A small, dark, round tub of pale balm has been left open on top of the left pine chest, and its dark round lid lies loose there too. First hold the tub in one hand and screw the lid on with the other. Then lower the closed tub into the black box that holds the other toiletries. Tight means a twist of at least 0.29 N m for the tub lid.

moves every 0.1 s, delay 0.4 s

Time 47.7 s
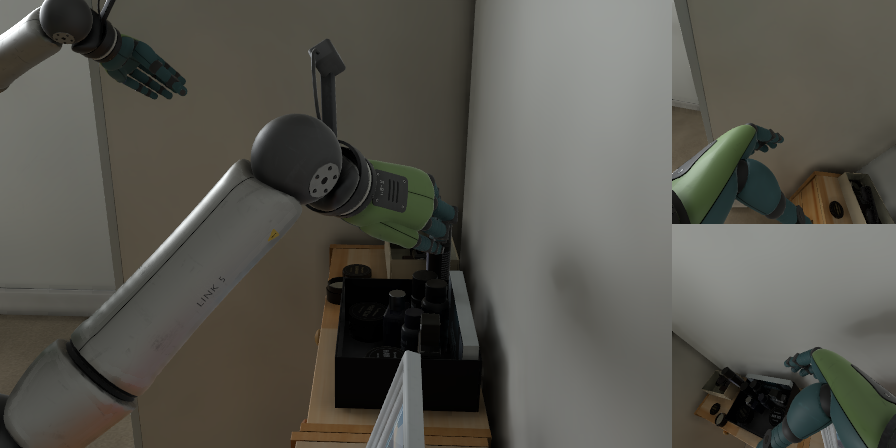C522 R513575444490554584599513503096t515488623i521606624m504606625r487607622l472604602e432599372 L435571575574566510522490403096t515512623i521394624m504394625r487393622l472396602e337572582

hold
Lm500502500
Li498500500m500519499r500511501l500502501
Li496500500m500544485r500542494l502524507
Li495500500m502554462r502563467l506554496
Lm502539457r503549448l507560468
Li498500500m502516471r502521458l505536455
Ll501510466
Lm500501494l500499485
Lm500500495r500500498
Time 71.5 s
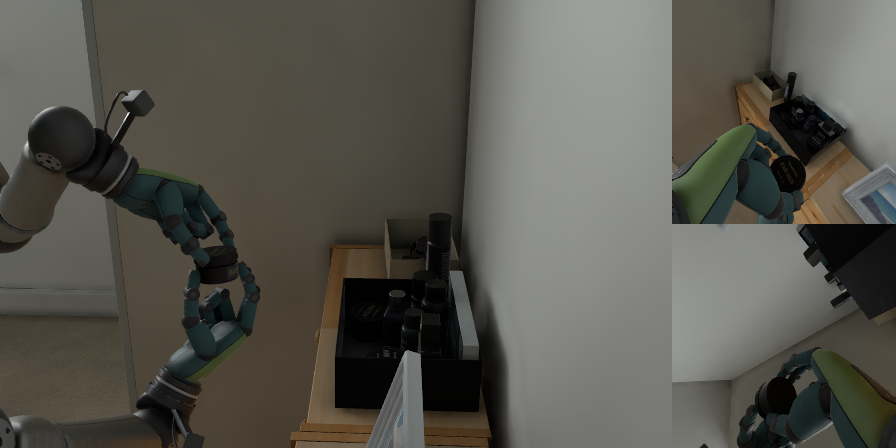C522 R463608472495402517584505554043t515518624i524576625m506575625r490543556l478542551e417609389 L461600473556574463460485410032t517485625i515421625m506455562r490457556l478458551e377609521

L501501501501515498500e496496527
L501501502501518497500e494495532
L501501501501519497500
L501501501502519497500
L502501501502519497500t498492499i501507500
L502501501501520497500
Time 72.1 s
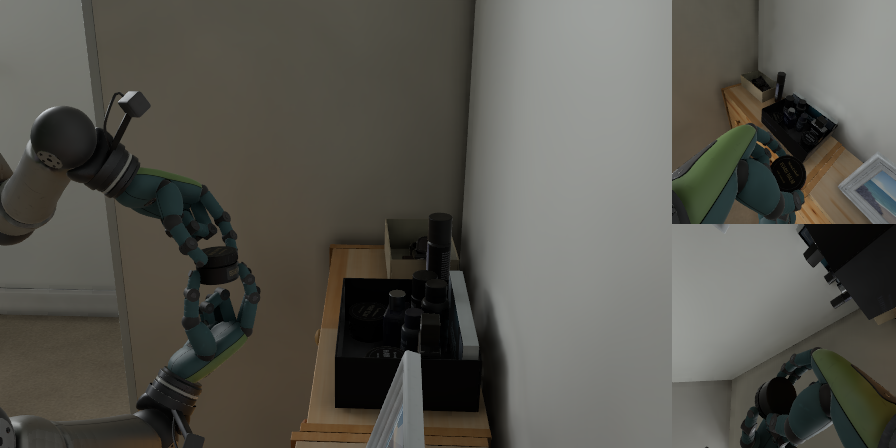C522 R463608472495402517584505554043t515518624i525576625m506575625r490543556l478542551e417609389 L462600473552573456447487416032t518485625i515421625m506455562r490457556l478458551e376608527

L502501501501519497500e497486532
L501501501501519497500e499484531
L501501501501519497500e500483530
L502501501501519497500
L502501500502519497500
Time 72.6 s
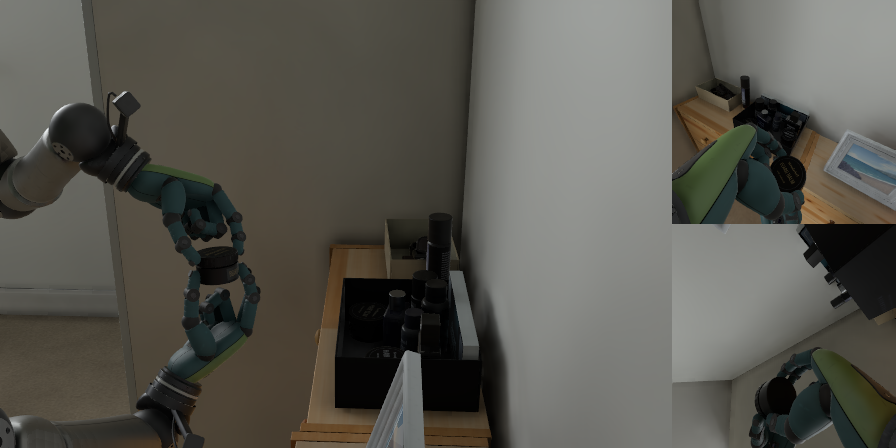C522 R463608472495402517584505554043t515518624i525576625m506575625r490543556l478542551e417609389 L462601473538572442421492439033t517486625i515421625m506455562r490457556l478458551e373604543

L502501501502519497500
L502501501501519497500
L502501500501519497500
L502501500501519497500
L502501500502519497500t497491499
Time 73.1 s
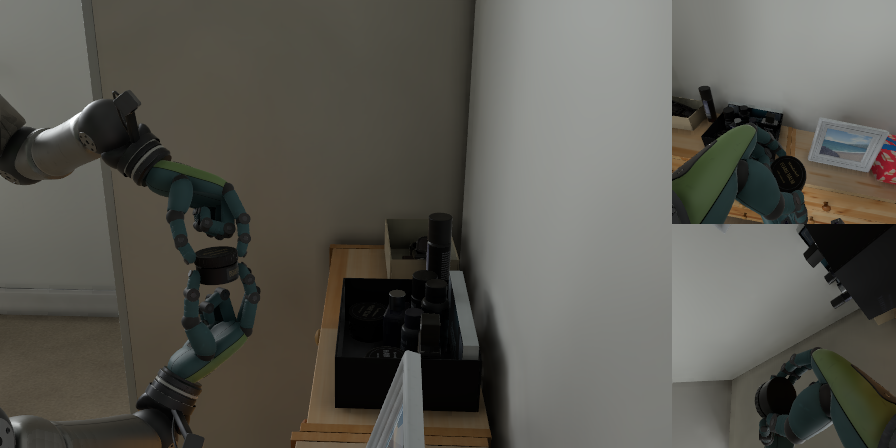C522 R463608472495401516584505554043t515518624i525576625m506575625r490543556l478542551e417609389 L462601473520572434405499470032t517486625i515421625m506455562r490457556l478458551e374595558

L502501500502519497500
L502501500501519497500
L502501500501519497500
L502501500502518497500
L503500499502518496500
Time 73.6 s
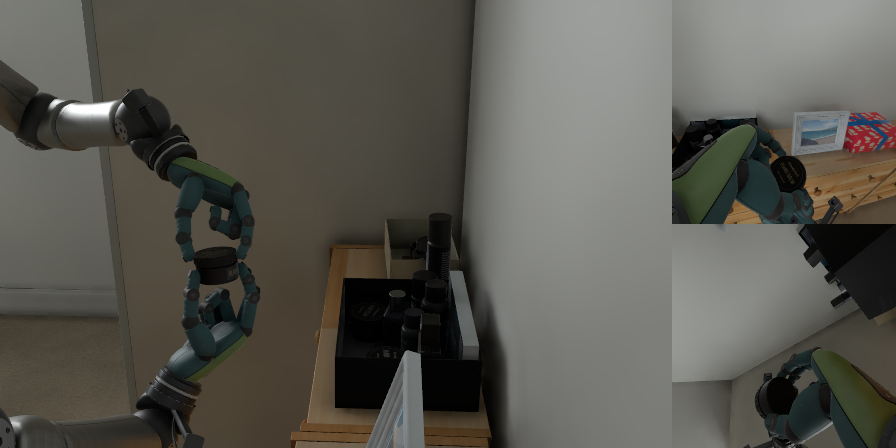C522 R463608472495401516584505554043t515518624i525576625m506575625r490543556l478542551e417609389 L462601473500573432400504504032t517486625i515421625m506455562r490457556l478458551e379583569

L503500499501519496500
L502501499501519497500
Rt506542484i497477494m499480494 L502501499502519497500
L502501499502519497500
L502501499501519497500
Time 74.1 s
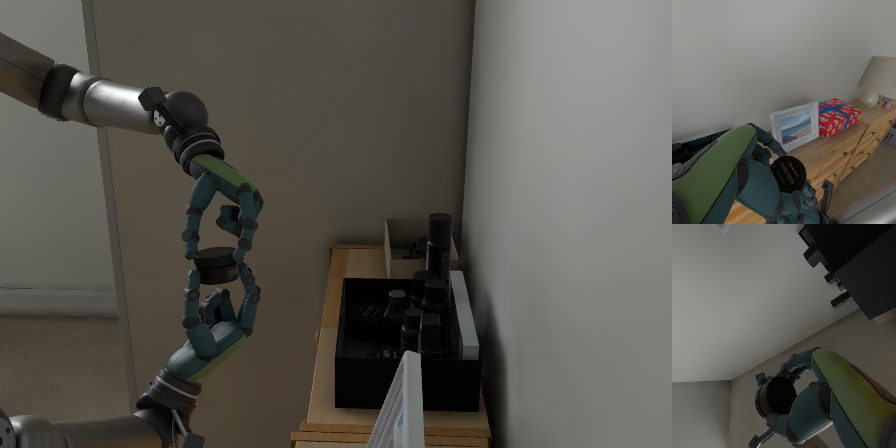C522 R463608472495401516584505554043t515518624i525576626m506575625r490543556l478542551e417609389 L462601473482575436408509537033t517486625i515422625m506455562r490457556l478458551e387572573

L501501498501519497500
L501501498502519496500
L501501498502519496500
L501501498502519497500
L501501498502519497500
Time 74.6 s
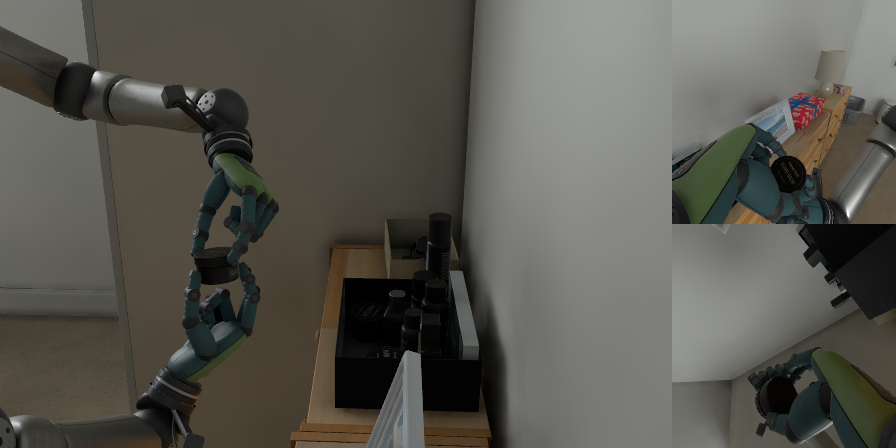C522 R463608472495402517584505554043t516518624i525577625m505576625r490543556l478542551e417609389 L462601473465577447427513567033t517486625i515422625m506455562r490457556l478458551e396571569

Rt503541485i497476494 L501501498501520497500e521493484
L501501498501520497500
L500501497502519497500
L500501497502518496500
L500501498502519496500
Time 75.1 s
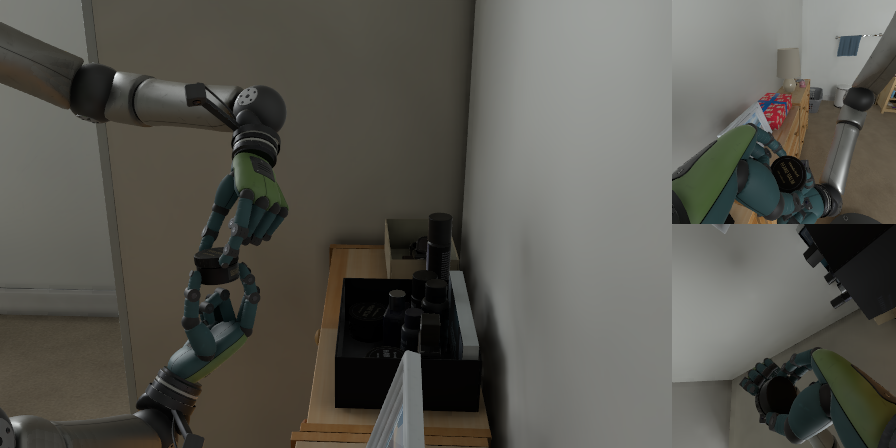C522 R463608472495402517584505554043t516518624i524577625m505575625r490543556l478542551e417609389 L462601473454581463455514588033t517486625i515422625m506455562r490457556l478458551e405570561

L500501498502520497500
L500501497501520497500
L500501497501518497500
L500501498501511498500
hold
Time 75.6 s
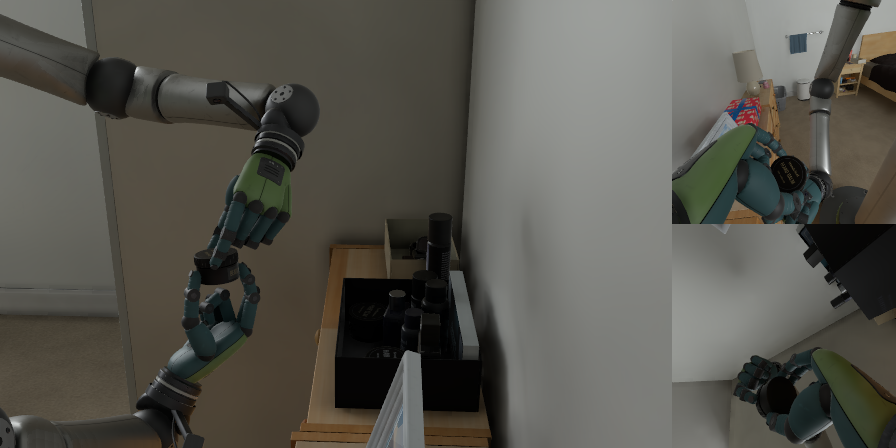C522 R463608472495402517584505554043t516518624i524577625m505576625r490543556l478542551e417609389 L462601473450585482488514598033t517486625i515422625m506455562r490457556l478458551e416566552

hold
L500501500500501500500
hold
hold
L500501499500502499500t498493499i501505499
Lt499498500i500502500
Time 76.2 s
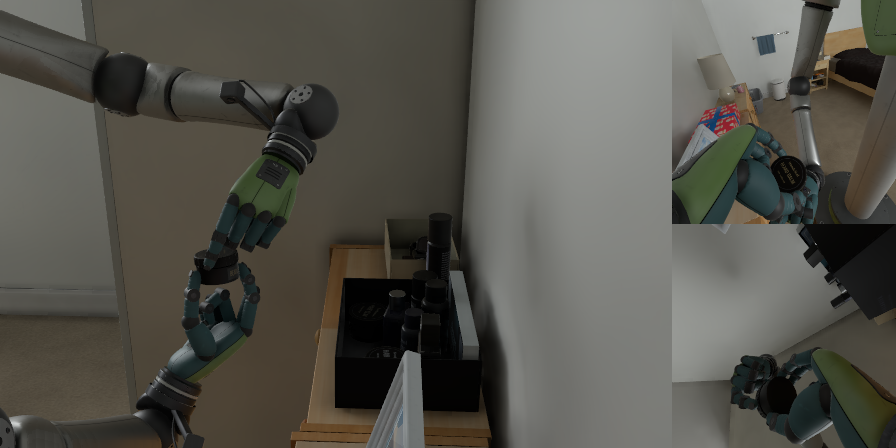C522 R463608472495401516584505554043t516518624i524577625m505576625r490543556l478542551e417609389 L462601473450586493508513599033t517486625i515422625m506455562r490457556l478458551e422563545

L499501500500495498500t500501500i500499500
L499501501499488496500i500498500e486504521
L499501502499484494500t499501500i500498500e481505526
L499500502499483494500t500502500i500497500e479506526
L498499501499483494500t500505500i500494500m500501502r500501501l500501501e478506525
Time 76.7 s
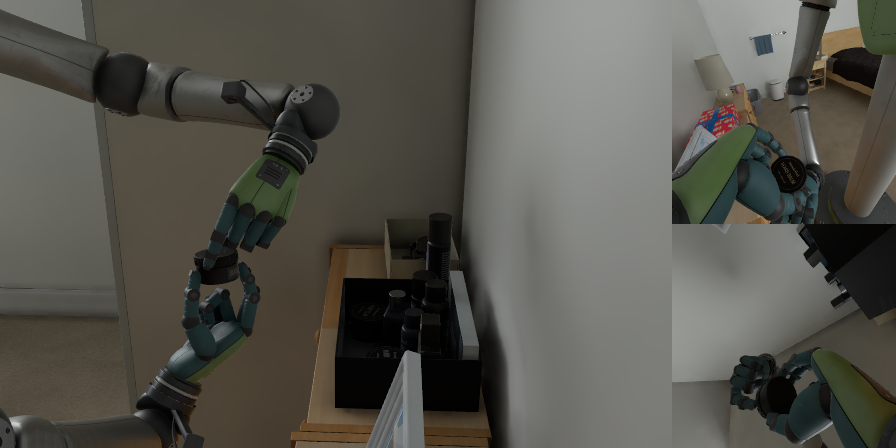C522 R463608472495401516584505554043t516518624i524577625m505575625r490543556l478542551e417609389 L463601473451587494509512599034t518487625i516421625m506455562r490457556l478458551e422563544

L498499501500483493500t499506500i500494500m500501506r500500503
Rt502541485m501479494 L498500501501482493500t498504500m500500507r500501504l501502505
L499499501501482494500i499498500m500500506l501501503
L499499501501483494500m500500505r500503504l501501506
L498500501502483494500m500501504r500502504
